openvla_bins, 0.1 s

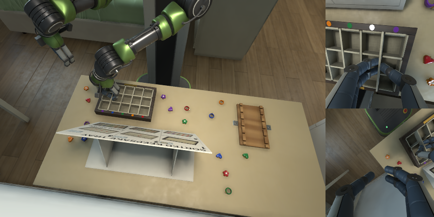R -396 -198 727, -3 47 88, 77 57 -28, 22, tips 0 -20 146, 12 19 146, -12 19 146. L -229 -57 808, 9 49 87, -99 -8 14, 0, tips 0 7 145, 12 -8 146, -12 -8 146. Base. Camera 730, 3 -48 -88

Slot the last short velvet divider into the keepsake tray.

128 128 128 128 128 128 45 128 128 128 128 128 128 128 128 128 128 129 130 128 128 128 0 128 128 128 128 128 128 128 128 128 128 128 128
